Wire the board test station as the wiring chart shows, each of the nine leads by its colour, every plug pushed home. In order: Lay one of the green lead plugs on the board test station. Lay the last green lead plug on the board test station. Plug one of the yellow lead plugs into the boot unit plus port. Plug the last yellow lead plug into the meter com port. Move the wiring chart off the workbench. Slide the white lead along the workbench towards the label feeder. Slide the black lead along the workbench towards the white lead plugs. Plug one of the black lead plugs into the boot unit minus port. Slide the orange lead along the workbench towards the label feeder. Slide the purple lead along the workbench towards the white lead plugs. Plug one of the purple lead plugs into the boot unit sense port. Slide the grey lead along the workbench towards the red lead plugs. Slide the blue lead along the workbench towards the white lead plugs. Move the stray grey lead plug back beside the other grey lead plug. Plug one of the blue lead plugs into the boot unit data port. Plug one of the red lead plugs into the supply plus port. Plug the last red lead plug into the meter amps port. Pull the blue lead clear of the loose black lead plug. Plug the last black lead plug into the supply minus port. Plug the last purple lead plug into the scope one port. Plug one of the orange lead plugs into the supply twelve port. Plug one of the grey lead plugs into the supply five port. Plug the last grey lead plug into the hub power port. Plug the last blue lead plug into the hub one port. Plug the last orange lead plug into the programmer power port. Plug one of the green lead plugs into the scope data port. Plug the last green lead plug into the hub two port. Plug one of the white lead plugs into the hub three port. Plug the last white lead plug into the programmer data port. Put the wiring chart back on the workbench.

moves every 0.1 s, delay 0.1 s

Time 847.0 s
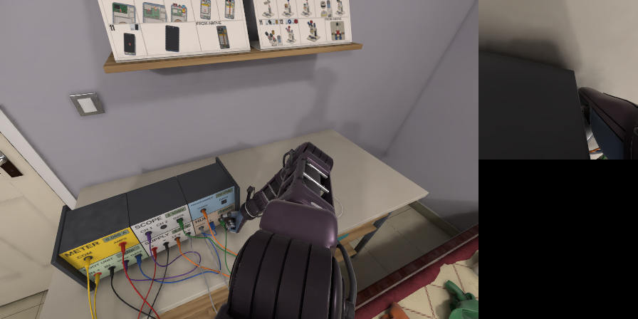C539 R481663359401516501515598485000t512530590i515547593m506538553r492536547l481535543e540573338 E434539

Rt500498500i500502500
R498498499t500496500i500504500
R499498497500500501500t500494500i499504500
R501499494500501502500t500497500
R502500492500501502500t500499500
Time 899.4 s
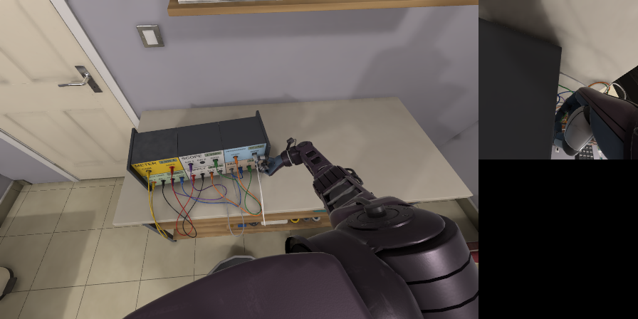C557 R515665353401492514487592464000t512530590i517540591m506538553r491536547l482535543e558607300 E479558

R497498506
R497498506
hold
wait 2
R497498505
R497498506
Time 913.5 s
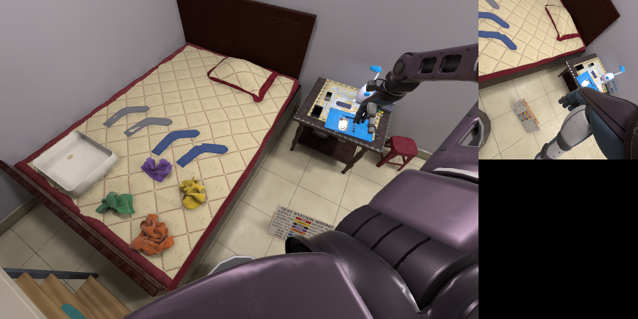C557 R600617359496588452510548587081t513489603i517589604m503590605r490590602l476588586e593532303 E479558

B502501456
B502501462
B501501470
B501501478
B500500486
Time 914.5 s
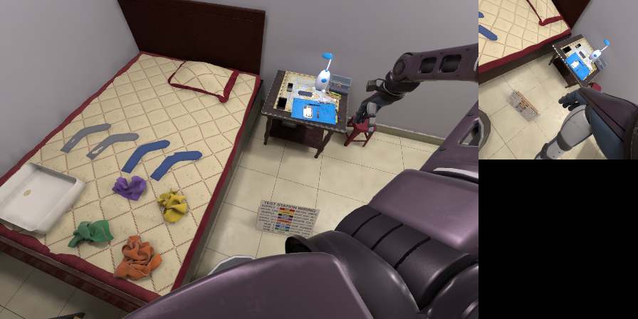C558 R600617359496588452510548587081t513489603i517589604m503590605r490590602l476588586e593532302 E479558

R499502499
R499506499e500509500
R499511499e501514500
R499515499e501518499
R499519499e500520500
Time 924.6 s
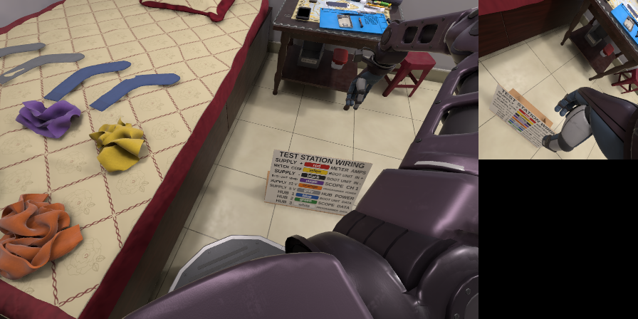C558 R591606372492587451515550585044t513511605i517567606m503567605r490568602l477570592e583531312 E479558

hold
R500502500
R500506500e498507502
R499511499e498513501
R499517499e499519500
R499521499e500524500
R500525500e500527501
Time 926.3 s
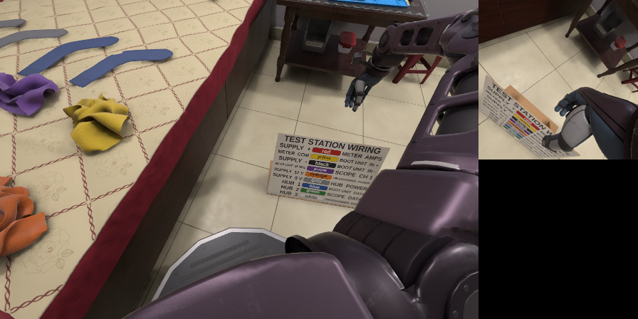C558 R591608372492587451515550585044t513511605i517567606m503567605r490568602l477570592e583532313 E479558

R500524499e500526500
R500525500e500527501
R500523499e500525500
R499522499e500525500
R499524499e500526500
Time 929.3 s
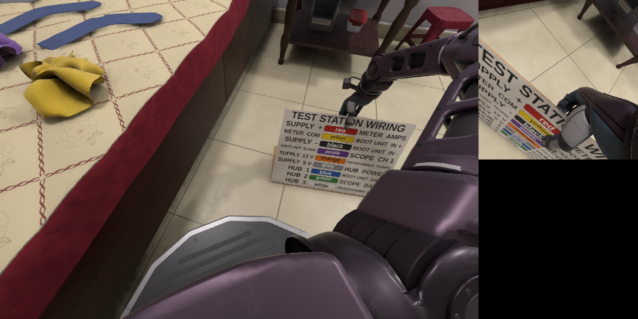C558 R588621364491587451515550585044t513511605i517567606m503567605r490568602l477570592e586533310 E479558

hold
Rt500505500i500494500m500495501r500495500l500494500
Rm500495501
Rt500505500i500494500m500495500r500495500l500494500
Rt500505500i500493500m500494500r500495500l500494500
Rt500504500i500493500m500494500r500495500l500495500
Rt500505500i500493500m500494500r500495500l500495500
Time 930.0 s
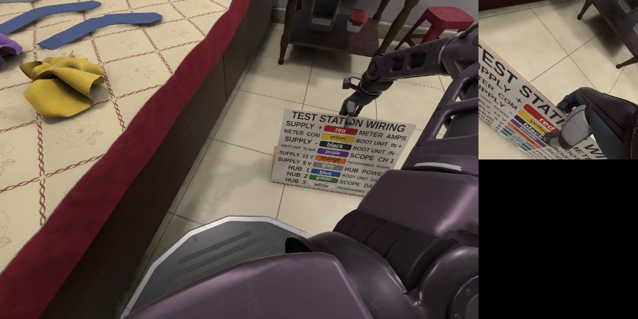C558 R588620364491587451516550585032t513516605i517560606m504561606r490562602l477562592e586533310 E479558

Rt500505500i500493500m500494500r500495500l500495500
Rt500505500i500493500m500494500r500495500l500495500
Rt500505499i500492499m500494499r500495500l500495500
Rt500505499i500492499m500494499r500495500l500495500
Rt500505500i500493500m500494500r500495500l500495500
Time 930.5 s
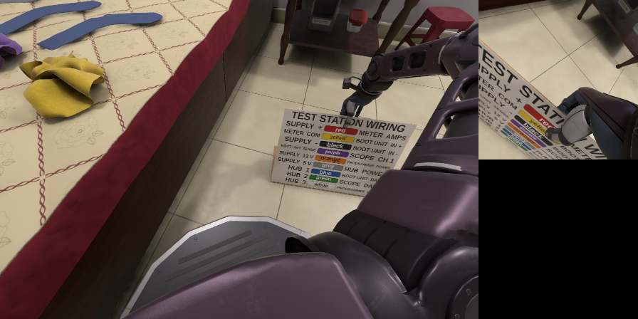C558 R588620364491587451516550585014t513523605i517549606m504552606r490554602l477554592e586533310 E479558

Ri500499499m500495500r500495500l500495500
Rt500503500i500501499m500495500r500495500l500495500
Rt500505500m500495500r500495500l500495500
Rt499505500i500501500m500499500r500495500l501496500
Rt499505500r500495500
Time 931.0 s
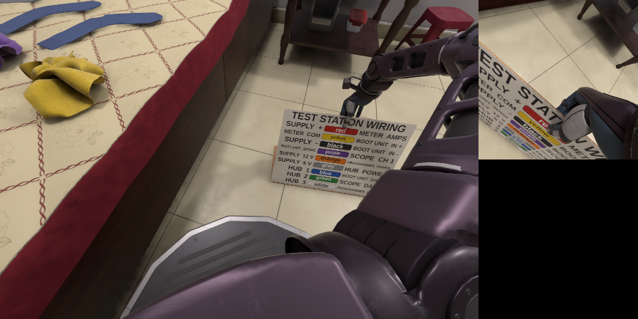C558 R588620364491587451516550585004t513529604i517546605m503545606r490547602l476547592e586533310 E479558

Rt500505498i500498499m500497498r500494500l500496500
Rt502517493i500492497m500492497r500497498
Rt504528485i499486493m501489494r501494497l500497500
Rt505531482i499486493m501489494r501493497l502498499
R499498500500500500500i499487494r501495497l502497499
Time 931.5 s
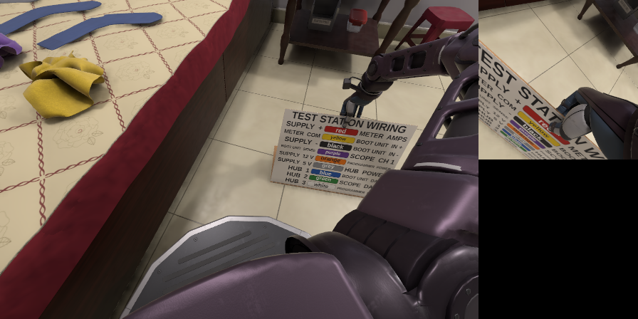C558 R588621364491587451515550585000t513533604i517543604m504543606r489543602l476543592e586533310 E479558

Rt504530483r501494497
Rm498489494l501499499
R500499500r501495498l501499499
hold
Ri496487493m501490495
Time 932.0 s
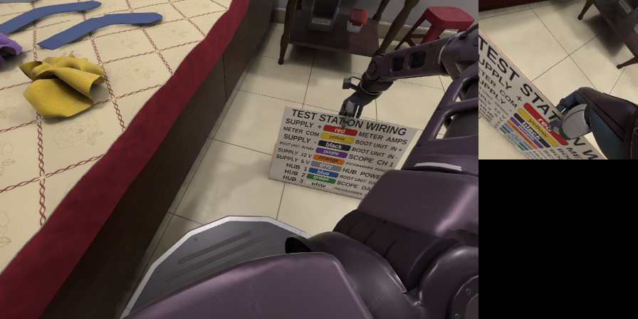C558 R588621364491587451515550585000t514533604i521543604m502542605r489542602l478541591e586533310 E479558

hold
hold
Rr501495497l500501500
hold
hold
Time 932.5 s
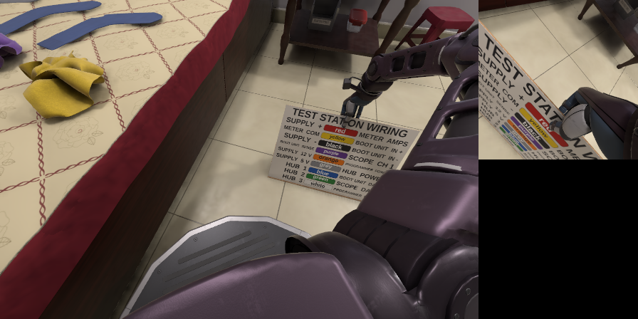C558 R588621364491587451515550585000t513534604i516544604m501542606r489542602l478542591e586533310 E479558

hold
hold
R500498501t503529484i501486493
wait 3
R499498500
R499493500e498494501
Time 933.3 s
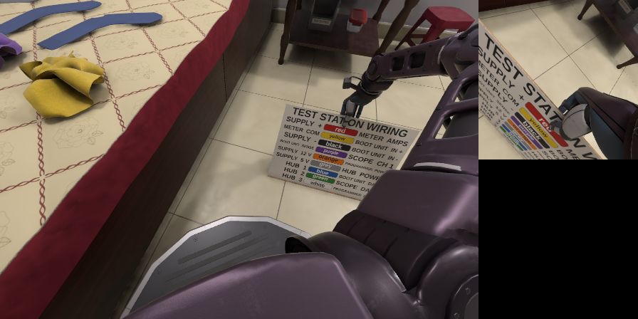C558 R588621364491587451515550585000t513534604i517544604m501542606r489542602l477542591e586533310 E479558

R500485499m503489494r501496498e499486501
R500476500e500479500
R500472500e500476499
R500474500e500478499
R500477499t501529483m500490494r501499500e500480500
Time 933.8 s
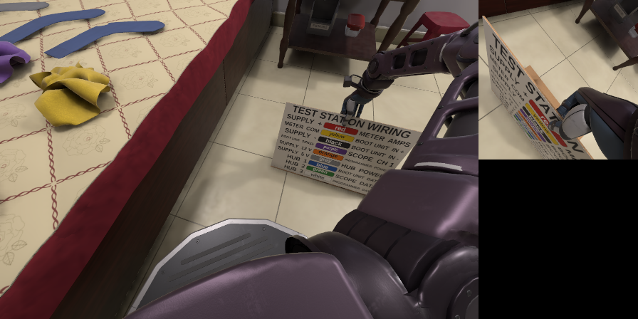C558 R588619364491587451515550585000t514533604i517544604m504542606r490539601l477542591e586533310 E479558

R500480499e500482501
R500485499e499485503
hold
R500498500
hold
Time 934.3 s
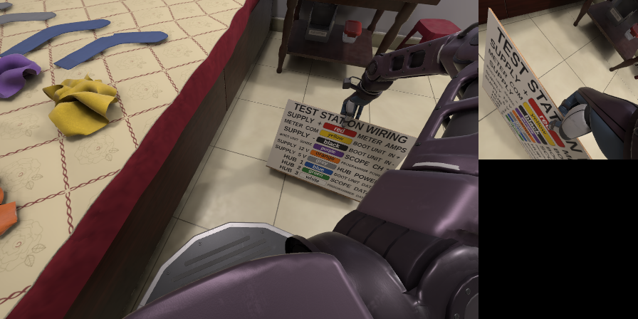C558 R588621364491587451515550585000t514534604i517544604m507543606r490540601l477542591e586533311 E479558

R499498500
hold
hold
R500496500
R500492500e501495500
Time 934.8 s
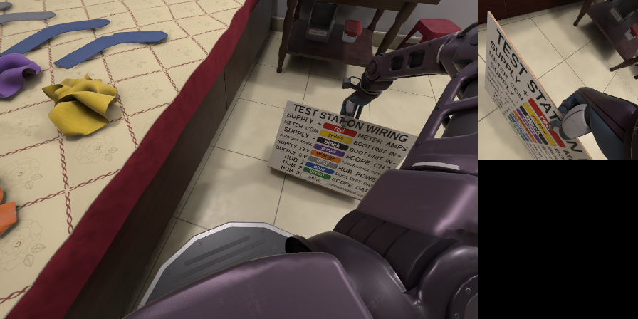C558 R588620364491587451515550585000t514533604i517544604m507543606r490540601l477542591e586532311 E479558

R500487499e500489500
R499482499e500484500
R499478499e500481500
R500473500t500529484i499485492m498489493e501478499
R500471499e501476499
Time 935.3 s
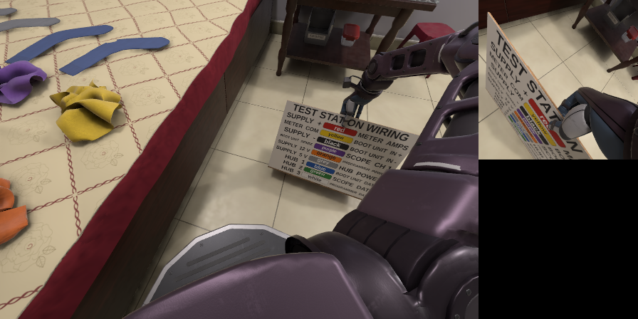C558 R588620364491587451515550585000t514534604i517544604m507543606r490540601l477542591e586533310 E479558

R500472499e501477499
R499477499i498485493m502492496e500480500
R499479500e500482501
R499479500e500481501
R500476500i500484492m500490495e500478501
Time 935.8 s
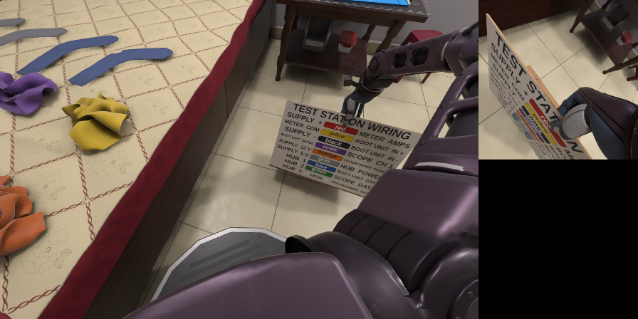C558 R588619364491587451515550585000t514534604i516544604m505542605r490539601l477542591e586532310 E479558

R500475499t500528484i500483491m500490494r499500500e500477501
R500474499r500498499e500476500
R500474499e500477500
R500475499i498485492m502492496r501497498e500478500
R499476500e500479500
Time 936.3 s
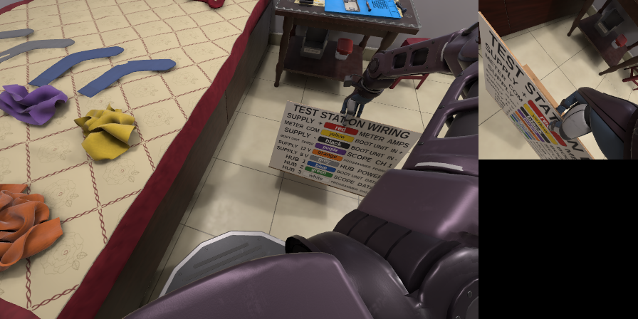C558 R588619364491587451515550585000t514533604i518544604m502541605r490539601l477542591e586533310 E479558

R499477500e500479501
R499476500t499529484r500499499e500478501
R500473499e500476500
R500475499e500478500
R500476499e500479500
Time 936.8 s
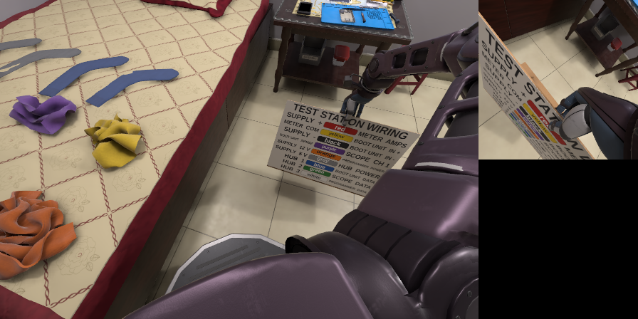C558 R588619364491587451515550585000t514533604i519543604m503542605r490540601l477542591e586531310 E479558

R499478499e500480501
R499477499e500479501
R499475500e500478500
R500475500e500479500
R500477499e500480500
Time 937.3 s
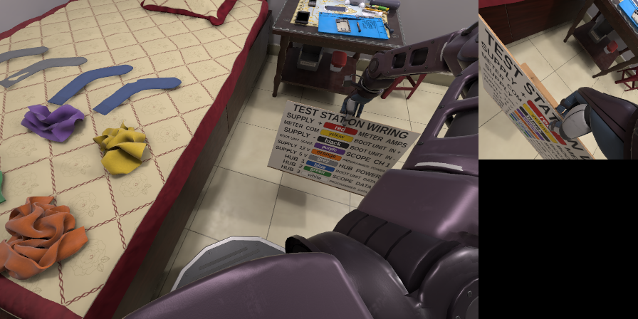C558 R588619364491587451515550585000t514533604i519543604m503542605r490540601l477542591e586533310 E479558

R500479499e500481500
R499478499e500481500
R499479499e500482500
R499481499e500484501
R499482500e500484501
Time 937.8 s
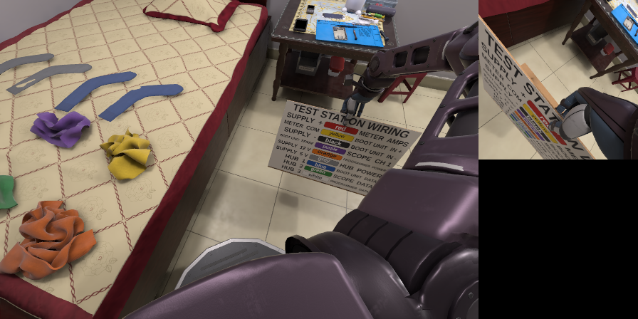C558 R588618364491587451515550585000t514533604i519543604m503542605r490540601l477542591e586532310 E479558

R500483500e500484502
R500485499e499485502
R500490498e499490502
R499495499e500497501
hold
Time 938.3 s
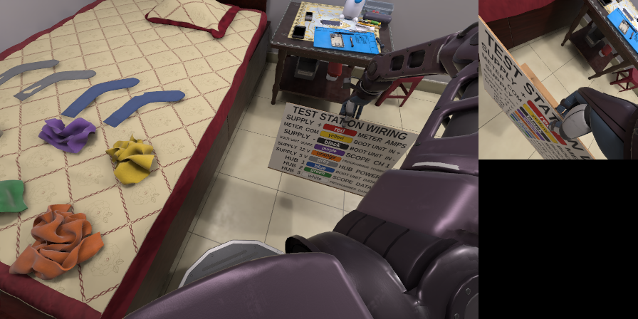C558 R588621364491587451515550585000t514533604i519543604m503542605r490540601l477542591e585533311 E479558

hold
hold
hold
R499496499
R499493499e500496500
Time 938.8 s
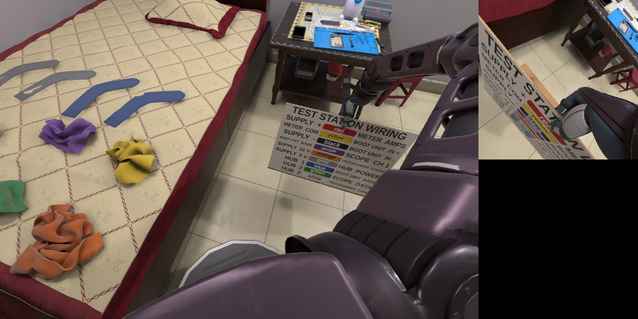C558 R588621364491587451515550585000t514533604i519543604m503542605r490540601l477542591e586533310 E479558

R499488499e500491500
R500483500e500487501
R500479499e500482501
R500475499i497484491m501491495r501497499e500479500
R499472499e501478499
